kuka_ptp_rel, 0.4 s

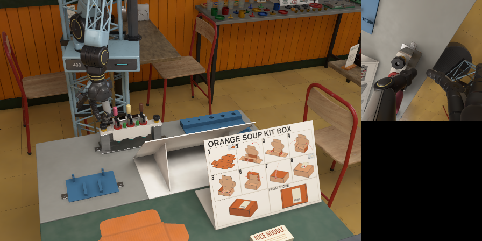R joints -38 24 -32 139 34 23 118, 474 70 921, 0 1 -100, -78 -62 -1, 21, tips 0 -23 176, 30 125 157, 0 22 178, -30 123 158. Torso joints 527. Base. Camera 1815 248 1786, -83 10 -55, 9 100 3

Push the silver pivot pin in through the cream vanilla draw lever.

PTP_REL {A1 0.33, A2 -0.58, A3 -0.85, A4 -0.06, A5 -0.84, A6 0.65, A7 -0.33}
GRIP(23.9)
SET_thumb({thumb_x 0.0, thumb_y -0.9, thumb_z 0.7})
